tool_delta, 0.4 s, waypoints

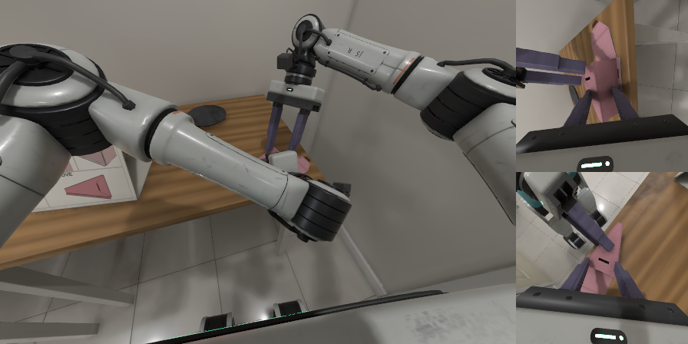R 58 318 358, -20 90 -40, -71 14 69, 60. L 21 350 309, -21 60 77, 17 80 -58, 50. Base. Head -9 49. Camera 404, 0 75 66, 100 0 0

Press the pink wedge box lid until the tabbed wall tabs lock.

R495497511504500501500 L500509505500499500499 B500500500 E501500
